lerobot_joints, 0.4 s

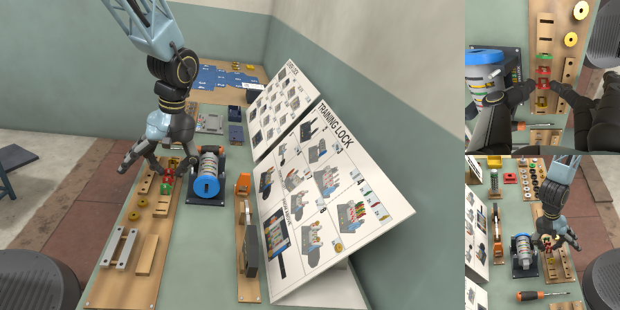R joints 29 45 39 115 -45 39 -129, 640 25 56, -3 0 -100, -98 18 3, 24, tips 0 -25 175, 30 116 164, 0 23 178, -30 117 164. Torso joints 518. Camera 637 -550 487, 24 80 -54, 97 -21 12
{"j1.pos": 28.8, "j2.pos": 45.1, "j3.pos": 39.5, "j4.pos": 115.0, "j5.pos": -45.4, "j6.pos": 38.9, "j7.pos": -128.8, "grip.pos": 16, "thumb_x.pos": 0.0, "thumb_y.pos": -24.9, "thumb_z.pos": 175.3, "index_x.pos": 30.3, "index_y.pos": 115.6, "index_z.pos": 164.2, "middle_x.pos": 0.0, "middle_y.pos": 22.6, "middle_z.pos": 177.6, "ring_x.pos": -30.3, "ring_y.pos": 116.6, "ring_z.pos": 163.8, "t1.pos": 517.8}

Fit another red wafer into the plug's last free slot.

{"j1.pos": 28.9, "j2.pos": 42.3, "j3.pos": 41.1, "j4.pos": 114.0, "j5.pos": -43.4, "j6.pos": 43.1, "j7.pos": -129.6, "grip.pos": 6, "thumb_x.pos": 0.0, "thumb_y.pos": -13.3, "thumb_z.pos": 171.6, "index_x.pos": 30.3, "index_y.pos": 102.8, "index_z.pos": 172.7, "middle_x.pos": 0.0, "middle_y.pos": 5.7, "middle_z.pos": 171.7, "ring_x.pos": -30.3, "ring_y.pos": 103.8, "ring_z.pos": 172.4, "t1.pos": 517.9}
